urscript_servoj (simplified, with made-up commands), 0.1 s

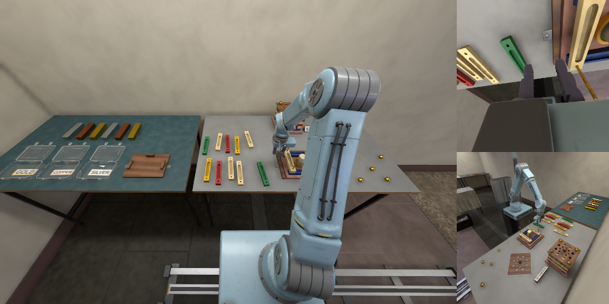R joints 11 34 6 109 -16 43 -13, 540 -59 122, 0 0 -100, 0 -100 0, 33. Torso joints 507. Base. Camera 19 185 712, 66 0 -75, 0 -100 0
servoj([0.1975, 0.6014, 0.1008, 1.9057, -0.2876, 0.7478, -0.2291])
rq_move(138)
set_torso([0.507])
set_base([0.000, 0.000, 0.0000])

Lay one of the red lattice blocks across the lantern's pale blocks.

servoj([0.1995, 0.6018, 0.1016, 1.9055, -0.2868, 0.7479, -0.2310])
set_base([0.000, 0.036, 0.0001])
